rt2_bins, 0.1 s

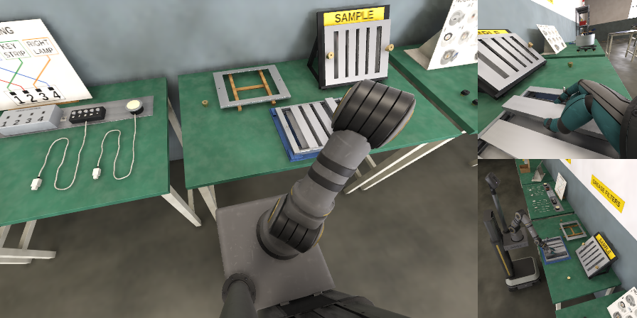R 424 -378 45, 79 -1 -61, -2 -100 -2, 19, tips 11 18 104, 12 61 105, 5 37 53. Base. Camera 5 143 602, 49 -11 -86, -22 -98 0

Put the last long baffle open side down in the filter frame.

0 127 128 127 128 128 128 243 128 128 128 128 128 128 128 128 128 128 128 128
